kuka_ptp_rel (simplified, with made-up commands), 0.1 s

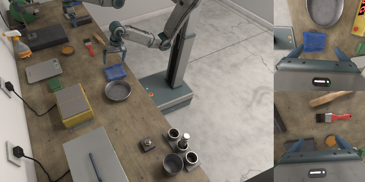R joints 46 0 66 0 -112 0, 724 -240 184, 0 0 -100, 0 100 0, 110. L joints 21 -3 102 -4 -113 -93, 591 221 144, 18 1 -98, 98 -3 18, 110. Torso joints 945. Camera 819 1046 910, -26 -56 -79, -91 42 0

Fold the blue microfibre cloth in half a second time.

END
